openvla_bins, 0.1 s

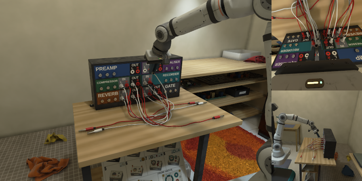R 84 -98 876, -17 61 77, -95 12 -30, 12. Base. Camera 422, -1 -94 -35

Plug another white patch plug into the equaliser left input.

127 128 130 128 128 128 1 128 128 128
